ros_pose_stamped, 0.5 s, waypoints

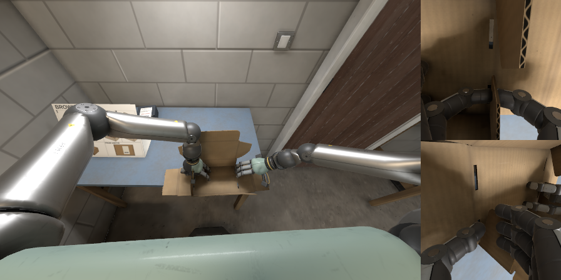R 427 -173 44, 10 70 -70, -8 71 70, 12, tips 0 -16 145, 23 14 147, 0 14 146, -23 13 146. L 438 66 19, -2 6 -100, 4 100 6, 0, tips 0 11 129, 23 -80 144, 0 -5 130, -23 -84 142. Base. Head -3 52. Camera 126 -4 707, 62 -3 -79, -5 -100 0
right_pose: {position: {x: 0.4272, y: -0.1728, z: 0.0442}, orientation: {x: -0.017, y: 0.923, z: 0.380, w: 0.063}}
right_gripper: {position: 0.0123}
right_thumb: {thumb_x: 0.0000, thumb_y: -0.0159, thumb_z: 0.1449}
right_index: {index_x: 0.0230, index_y: 0.0140, index_z: 0.1467}
right_middle: {middle_x: 0.0000, middle_y: 0.0141, middle_z: 0.1463}
right_ring: {ring_x: -0.0230, ring_y: 0.0131, ring_z: 0.1463}
left_pose: {position: {x: 0.4378, y: 0.0663, z: 0.0189}, orientation: {x: -0.022, y: -0.999, z: -0.031, w: 0.011}}
left_gripper: {position: 0.0000}
left_thumb: {thumb_x: 0.0000, thumb_y: 0.0113, thumb_z: 0.1288}
left_index: {index_x: 0.0230, index_y: -0.0801, index_z: 0.1441}
left_middle: {middle_x: 0.0000, middle_y: -0.0047, middle_z: 0.1304}
left_ring: {ring_x: -0.0230, ring_y: -0.0840, ring_z: 0.1423}
base: {forward: 0.0000, left: 0.0000, turn_left: 0.000}
head: {pan: -0.054, tilt: 0.906}

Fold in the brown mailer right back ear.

right_pose: {position: {x: 0.4446, y: -0.1346, z: 0.0427}, orientation: {x: -0.028, y: 0.920, z: 0.380, w: 0.085}}
right_gripper: {position: 0.0125}
right_thumb: {thumb_x: 0.0000, thumb_y: -0.0163, thumb_z: 0.1450}
right_index: {index_x: 0.0230, index_y: 0.0148, index_z: 0.1470}
right_middle: {middle_x: 0.0000, middle_y: 0.0138, middle_z: 0.1465}
right_ring: {ring_x: -0.0230, ring_y: 0.0154, ring_z: 0.1467}
left_pose: {position: {x: 0.4383, y: 0.0666, z: 0.0057}, orientation: {x: -0.011, y: -0.998, z: -0.069, w: 0.005}}
left_thumb: {thumb_x: 0.0000, thumb_y: 0.0016, thumb_z: 0.1233}
left_index: {index_x: 0.0230, index_y: -0.0780, index_z: 0.1446}
left_middle: {middle_x: 0.0000, middle_y: 0.0114, middle_z: 0.1198}
left_ring: {ring_x: -0.0230, ring_y: -0.0784, ring_z: 0.1452}
base: {forward: 0.0000, left: -0.0001, turn_left: 0.000}
head: {pan: -0.057, tilt: 0.904}
